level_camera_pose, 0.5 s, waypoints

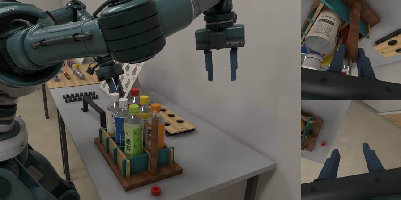R 186 149 623, 17 99 2, 92 -15 -37, 46. L -119 319 959, 38 90 -23, 53 0 85, 24. Base. Camera 1262, 1 33 94, 100 -2 0
R547537406517599502592485463046 L470580490538590477553500585024 B500500500

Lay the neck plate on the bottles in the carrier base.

R545540428516598509585491447006 L471569490538590477553500585036
